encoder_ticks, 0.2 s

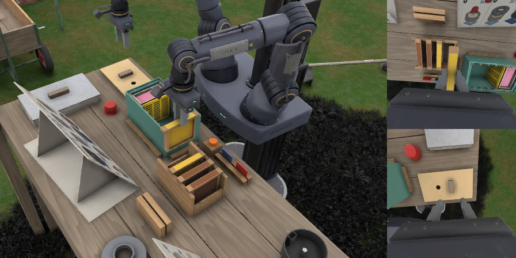R joints -15 11 -29 100 -15 67 -14, 408 -338 183, 0 0 -100, 10 -99 0, 45. L joints -12 18 -2 84 -19 81 20, 467 218 252, 0 0 -100, 11 -99 0, 21. Torso joints 501. Base. Camera 903 936 1049, -40 -59 -71, -85 52 4
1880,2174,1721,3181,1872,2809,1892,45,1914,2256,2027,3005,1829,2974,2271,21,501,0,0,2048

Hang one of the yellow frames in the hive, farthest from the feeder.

1880,2174,1721,3181,1872,2809,1892,45,1857,2239,2048,3025,1830,2999,2344,15,501,0,0,2048
